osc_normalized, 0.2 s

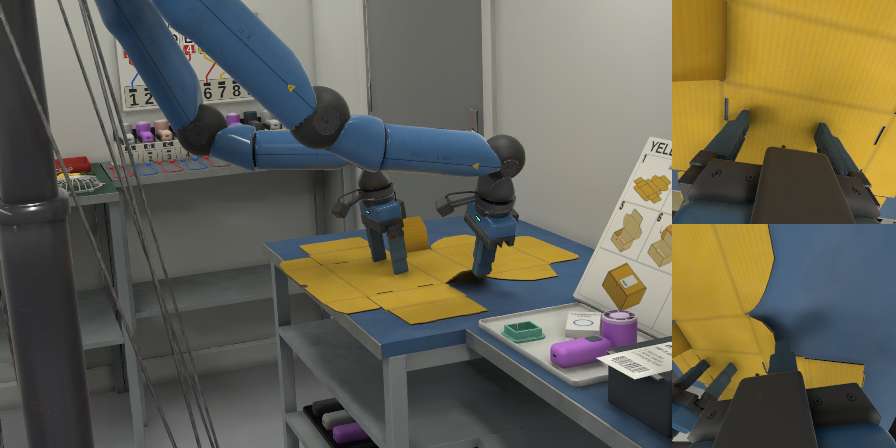R 618 -192 45, 1 36 -93, 0 -93 -36, 0. L 535 29 17, 14 0 -99, 0 -100 0, 93. Base. Camera -186 -1658 534, 33 91 -23, 93 -35 -6

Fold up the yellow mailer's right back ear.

[-0.002, 0.092, 0.064, 0.068, -0.002, -0.004, 0.99, 0.000, 0.000, 0.000, 0.000, 0.000, 0.000, -1.00, -0.001, 0.001, 0.002]
